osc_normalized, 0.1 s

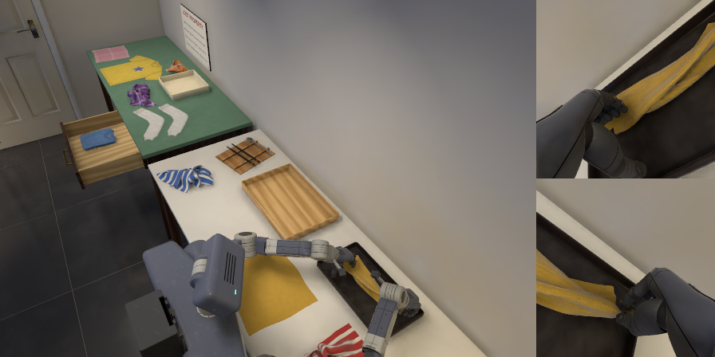R 702 -130 857, 0 0 -100, 100 1 0, 0, tips 14 40 125, 22 51 126, 4 50 126, -13 47 122, -27 49 109. L 637 121 833, 8 0 -100, -100 -1 -8, 80, tips 15 1 124, 21 -94 126, 4 -95 125, -13 -95 121, -28 -96 107. Base. Camera -98 -537 2159, 37 65 -66, 87 -49 0

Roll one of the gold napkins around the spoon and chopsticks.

[0.000, 0.000, 0.000, 0.000, 0.000, 0.000, 1.00, 0.000, 0.000, 0.000, 0.000, 0.000, 0.000, 0.000, 0.000, 0.000, 0.000, 0.000, 0.000, 0.000, 0.000, 0.000, 0.007, 0.005, 0.024, 0.000, 0.013, 0.000, -0.67, 0.000, 0.000, 0.000, 0.000, 0.000, 0.000, 0.000, 0.000, 0.000, 0.000, 0.000, 0.000, 0.000, 0.000, 0.000, 0.000, 0.000, 0.000]
